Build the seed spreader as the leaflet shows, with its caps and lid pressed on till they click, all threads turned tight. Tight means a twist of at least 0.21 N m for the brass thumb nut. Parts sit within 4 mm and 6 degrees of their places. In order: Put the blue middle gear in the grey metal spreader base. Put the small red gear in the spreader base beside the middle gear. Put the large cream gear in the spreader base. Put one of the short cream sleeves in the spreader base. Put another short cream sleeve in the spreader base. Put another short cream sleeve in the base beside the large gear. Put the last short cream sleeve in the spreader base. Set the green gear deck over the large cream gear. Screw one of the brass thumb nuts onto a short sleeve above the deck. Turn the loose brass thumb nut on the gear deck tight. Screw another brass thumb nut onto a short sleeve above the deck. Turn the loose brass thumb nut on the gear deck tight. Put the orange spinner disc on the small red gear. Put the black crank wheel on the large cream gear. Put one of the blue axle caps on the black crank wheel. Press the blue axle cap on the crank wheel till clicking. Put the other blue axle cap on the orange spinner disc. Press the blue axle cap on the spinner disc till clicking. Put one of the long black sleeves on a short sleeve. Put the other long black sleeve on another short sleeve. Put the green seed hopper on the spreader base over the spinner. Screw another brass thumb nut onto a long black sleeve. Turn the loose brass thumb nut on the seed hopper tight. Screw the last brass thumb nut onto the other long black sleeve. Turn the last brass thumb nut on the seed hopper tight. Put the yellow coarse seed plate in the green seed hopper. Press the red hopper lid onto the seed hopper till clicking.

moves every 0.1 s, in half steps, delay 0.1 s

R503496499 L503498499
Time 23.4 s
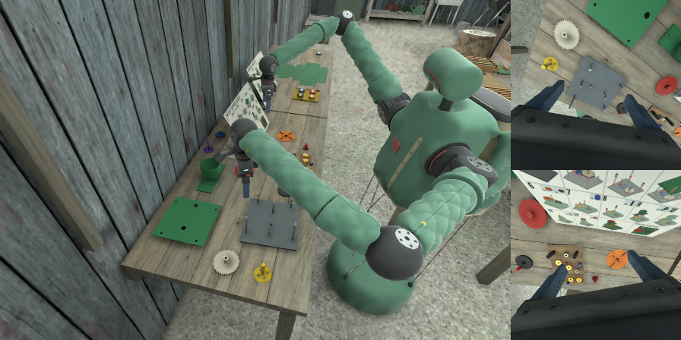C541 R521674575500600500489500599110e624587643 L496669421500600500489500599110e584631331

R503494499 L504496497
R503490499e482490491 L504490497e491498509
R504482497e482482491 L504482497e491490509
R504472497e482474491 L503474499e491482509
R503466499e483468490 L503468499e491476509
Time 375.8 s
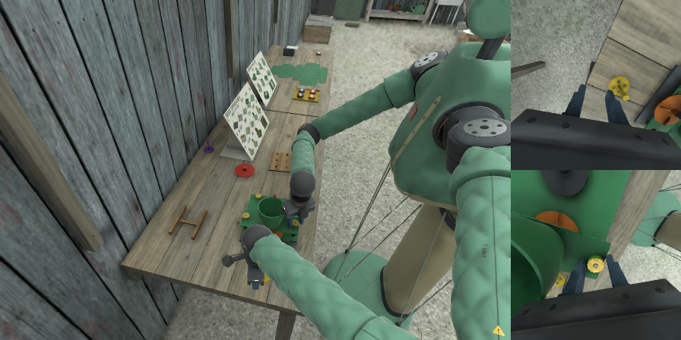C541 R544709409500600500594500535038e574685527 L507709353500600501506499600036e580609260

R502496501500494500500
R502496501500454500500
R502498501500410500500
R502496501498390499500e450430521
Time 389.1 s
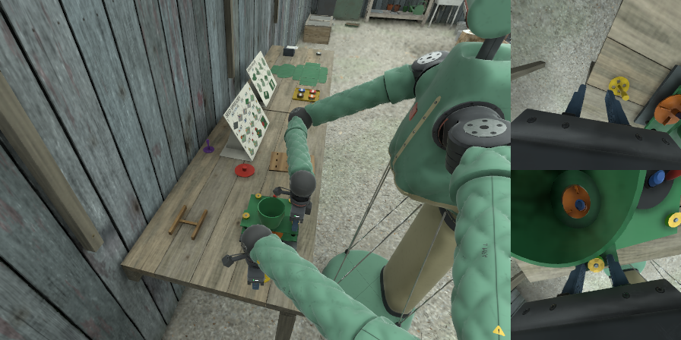C541 R544709408500600500524500597039e562667533 L507709353500600501506499600036e580609260

R502482501
R502464501 L503496504
R502440501e481472493 L507498514500498500500
R501420503e463438498 L510498529
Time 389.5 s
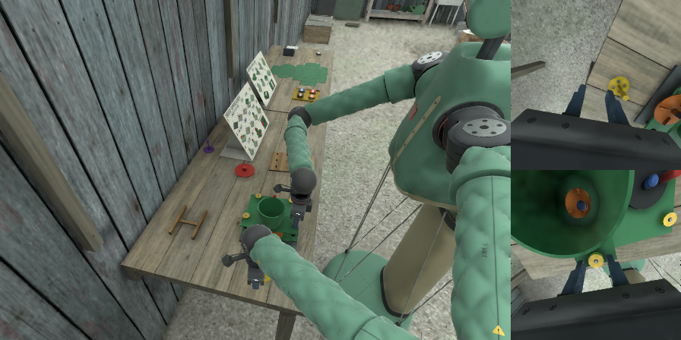C541 R544705408500600500524500597039e561666533 L507709353500600501506499600036e580609260

R502408505e454416503 L517498548497498501500
R498406514500500500507e458408509 L522498561
R485426541e477426533 L525500568500496500500
R468454571e502456561 L523502562
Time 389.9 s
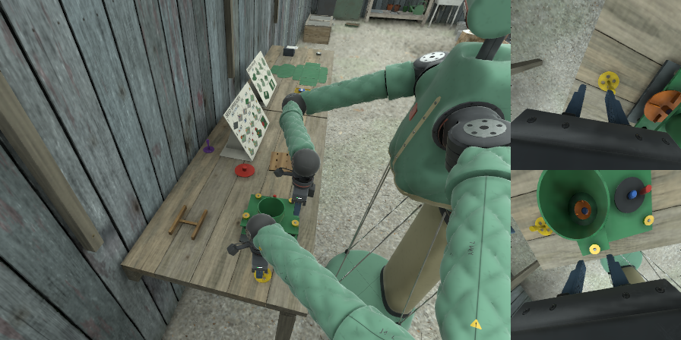C541 R543686410499600500524500597043e553650534 L510710364500600500504500600036e575611263

R458480593500502500500e520478578 L518510551500498500500
R457496599e530490581 L511516532
R457508599500502500500e534494581 L508518515
R456516596e535492575 L504512502
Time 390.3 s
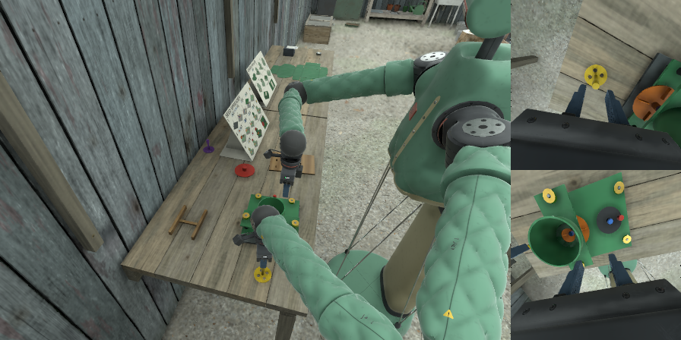C541 R534683430500600500525500597046e557643551 L513713373500600500503500600036e569614268

R455522598 L503506499
R457526595
R455532598500502500500
R456534596
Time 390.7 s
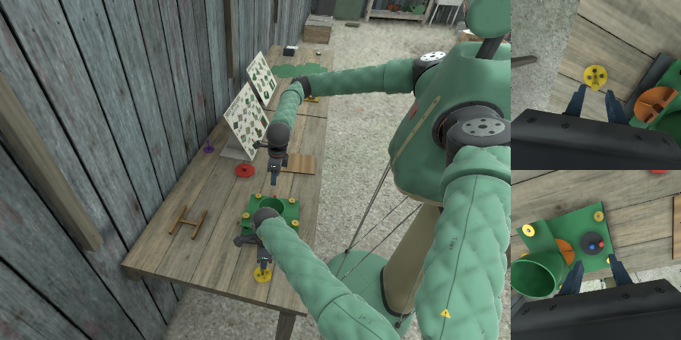C541 R524689450500600500525500597046e566642567 L513715373500600500503500600036e568615268

R458534597 L502496501
R459534596e535494548
R456534596
R457532595500502500500
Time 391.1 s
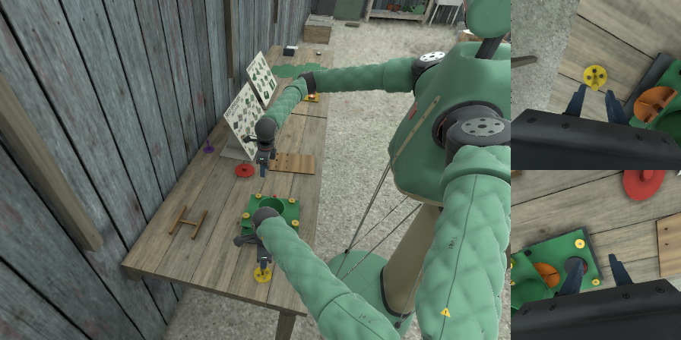C541 R515697471500600500526500597046e575641580 L513715373500600500503500600036e568615268

R457534595
R458534593
R457534595502502501500
R460532594e521496521
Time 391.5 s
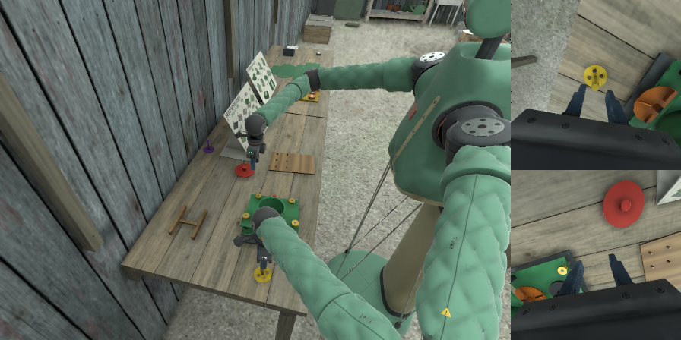C541 R505704491501600500527500596046e583641589 L513715373500600500503500600036e569615268

R463530587e516496517
R464526580e514500513
R472522564e508504506
R478516551499502502500e504504502
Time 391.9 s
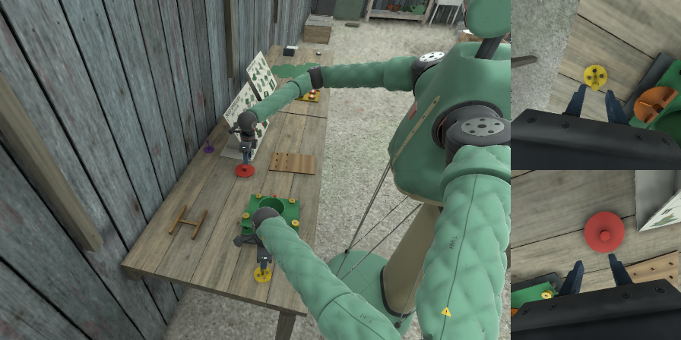C541 R496711508501600500527500596046e588640594 L513715373500600500503500600036e569615268

R485510535
R493506523
R497502510
R500498504
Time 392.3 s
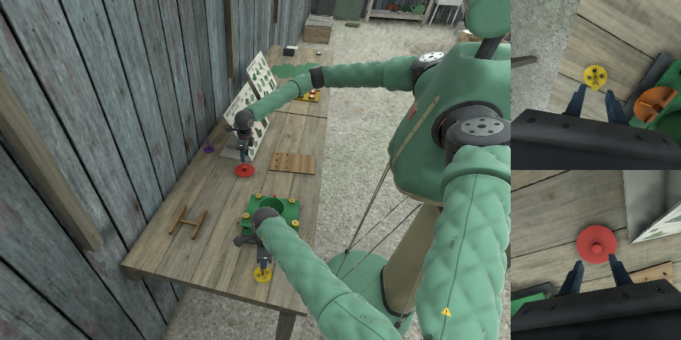C541 R493714515500600500528500596046e590640596 L513715373500600500503500600036e569615268

hold
hold
L502510501
L504524500
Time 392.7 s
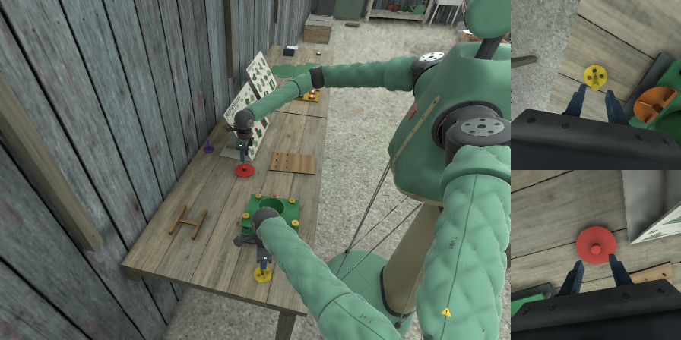C541 R493714515500600500528500596046e590640596 L513715373500600500503500600036e569615268

L504532500
L502532501
L502526501
L504520502
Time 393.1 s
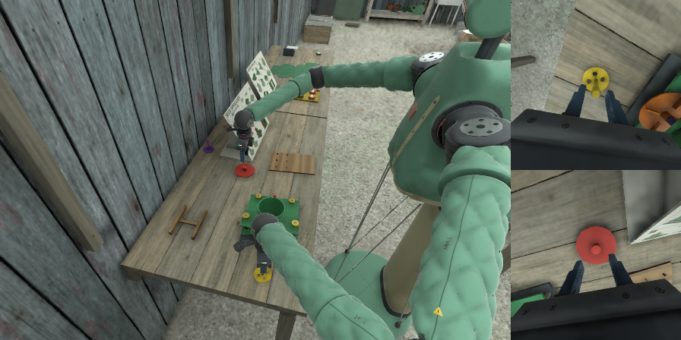C541 R493714515500600500528500596046e590640596 L513722373500600500503500600036e568618269

hold
hold
L502496501
L502498501500500500464
hold
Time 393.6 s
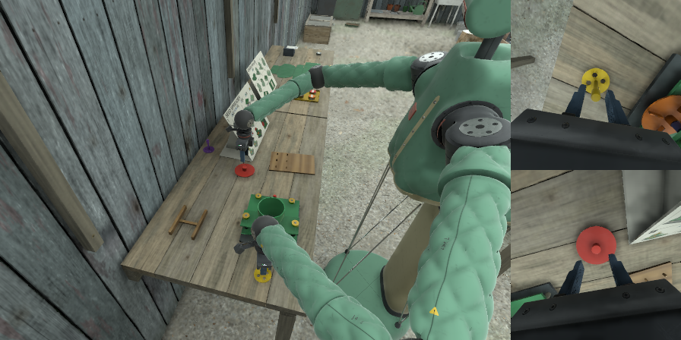C541 R493714515500600500528500596046e590640596 L513724373500600500503500600036e567619269

hold
hold
hold
hold
L502488501
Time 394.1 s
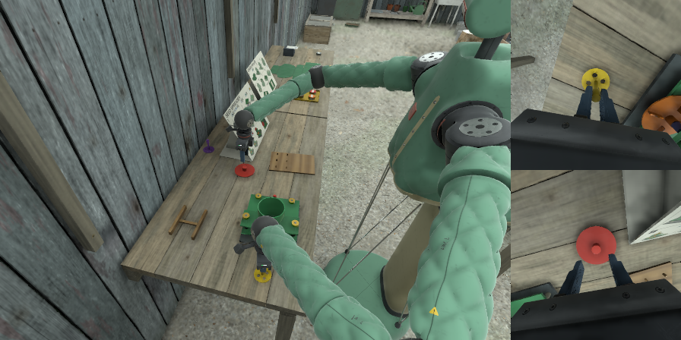C541 R493714515500600500528500596046e590640596 L513724373500600500503500600014e567619269

L502472501
L502452501
L504436502
L505428504
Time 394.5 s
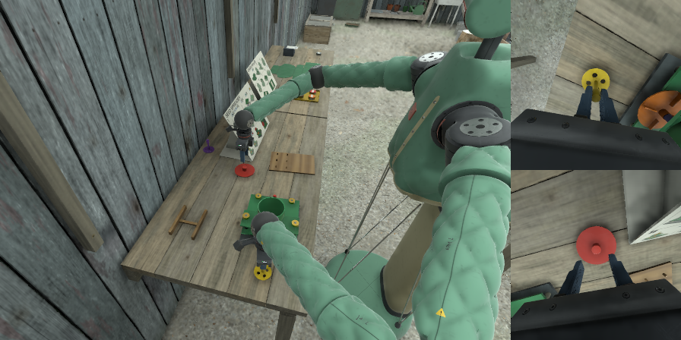C541 R493714515500600500528500596046e590640596 L513718373500600500503500600014e568617268

L504426506
L503420517
L508414530
L511406543e472484517
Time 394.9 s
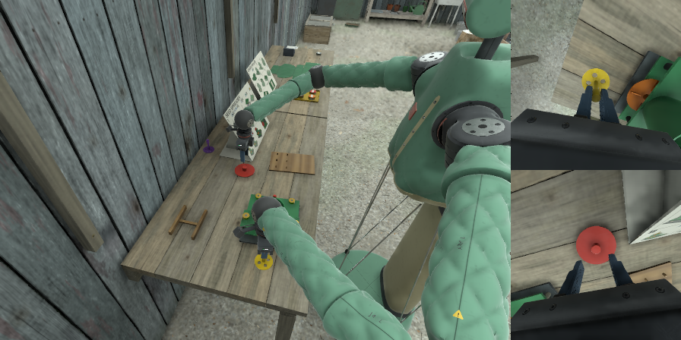C541 R493714515500600500528500596046e590640596 L514702375500600500503500600014e570613266

L512404550e462480524
L512400554
L513400557
L514410564
